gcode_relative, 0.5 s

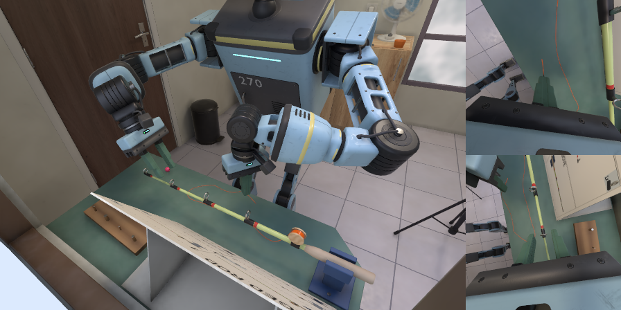R 577 -40 151, -2 46 -89, 100 3 -1, 32. L 467 137 66, 3 1 -100, 82 -57 2, 0. Base. Camera 874 391 562, -64 -46 -61, -55 84 -5

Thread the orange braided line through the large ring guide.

T1 G91 G1 X-3.6 Y117.3 Z2.8
T2 G91 G1 X-2.7 Y78.1 Z18.9 A1.9 B-1.2 C-20.7 S0.0
